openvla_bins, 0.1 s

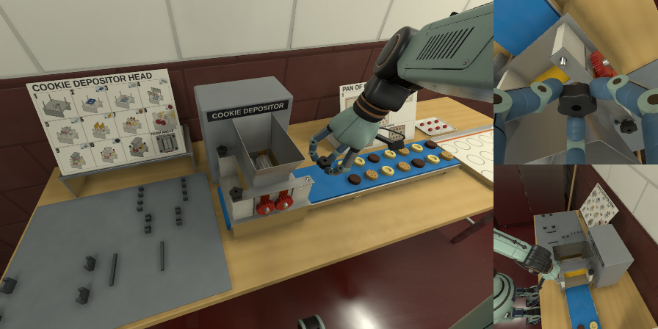R 194 -8 516, -23 61 76, -78 35 -52, 29, tips 0 -21 146, 19 11 146, -21 12 146. Base. Camera 1437, 0 -71 -70

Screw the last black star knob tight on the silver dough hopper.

124 132 138 128 130 131 27 128 128 128 128 128 128 128 128 128 128 128 128
